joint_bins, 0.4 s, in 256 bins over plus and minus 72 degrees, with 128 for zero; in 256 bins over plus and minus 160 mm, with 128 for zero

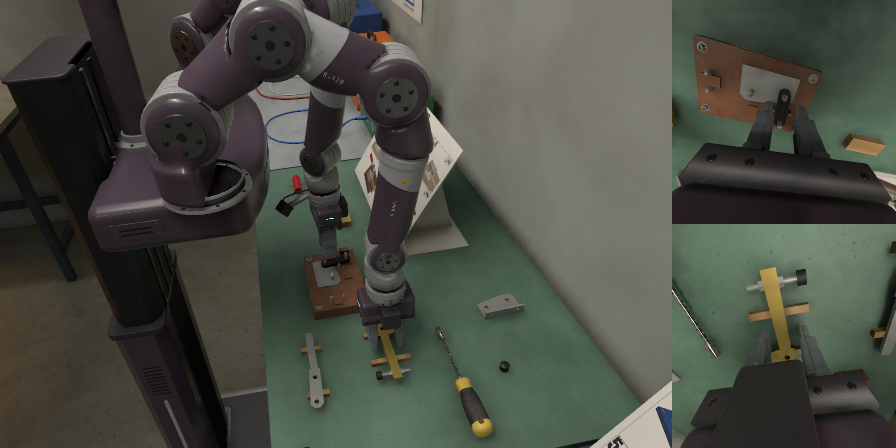R joints 6 50 54 84 0 -9 82, 323 -219 28, 1 0 -100, -100 -1 -1, 40. L joints -42 49 38 106 1 -12 46, 251 18 82, 0 0 -100, -9 100 0, 29. Torso joints 924. Base. Camera 169 -817 758, 10 80 -59, 99 -16 -6

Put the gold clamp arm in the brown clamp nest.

128 130 128 127 128 128 128 108 128 128 128 128 128 128 128 79 128 128 128 128
